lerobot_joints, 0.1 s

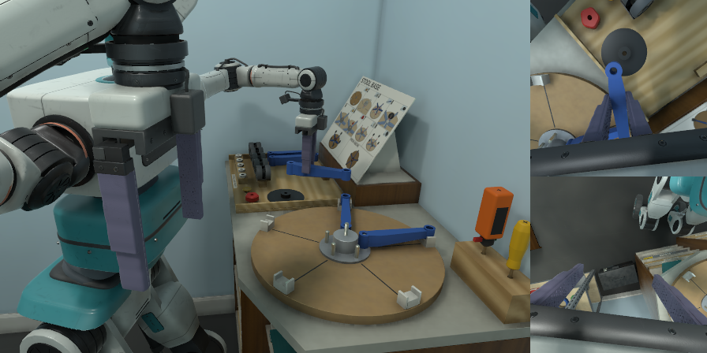R joints 147 71 -106 116 -55 115 -129, 300 -330 1122, 0 0 -100, 0 100 0, 128. L joints 109 85 -104 113 93 -94 16, 369 430 918, 0 1 -100, 19 98 1, 25. Torso joints 320. Base. Camera 481 -667 1350, -20 90 -39, 98 22 0
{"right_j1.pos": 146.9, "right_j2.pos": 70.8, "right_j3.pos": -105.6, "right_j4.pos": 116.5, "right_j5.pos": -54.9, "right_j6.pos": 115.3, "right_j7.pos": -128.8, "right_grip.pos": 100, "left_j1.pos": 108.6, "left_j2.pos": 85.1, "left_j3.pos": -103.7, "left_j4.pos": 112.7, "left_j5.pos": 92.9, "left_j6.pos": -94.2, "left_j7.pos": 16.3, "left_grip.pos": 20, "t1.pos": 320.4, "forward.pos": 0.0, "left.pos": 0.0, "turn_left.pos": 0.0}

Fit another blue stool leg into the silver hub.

{"right_j1.pos": 146.9, "right_j2.pos": 70.8, "right_j3.pos": -105.6, "right_j4.pos": 116.4, "right_j5.pos": -54.8, "right_j6.pos": 115.4, "right_j7.pos": -128.8, "right_grip.pos": 100, "left_j1.pos": 112.5, "left_j2.pos": 74.7, "left_j3.pos": -108.9, "left_j4.pos": 112.6, "left_j5.pos": 96.3, "left_j6.pos": -90.3, "left_j7.pos": 17.3, "left_grip.pos": 0, "t1.pos": 319.9, "forward.pos": 0.1, "left.pos": 0.0, "turn_left.pos": 0.0}
